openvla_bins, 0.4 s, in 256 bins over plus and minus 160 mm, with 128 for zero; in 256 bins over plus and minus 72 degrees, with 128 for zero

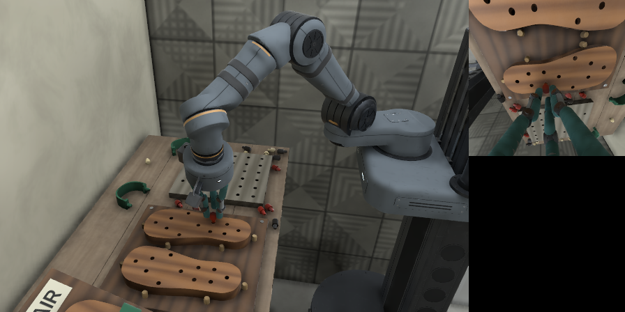R -50 128 900, 1 67 74, -90 33 -28, 19. Camera 648, 0 -84 -54

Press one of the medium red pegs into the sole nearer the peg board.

128 132 131 128 128 128 29
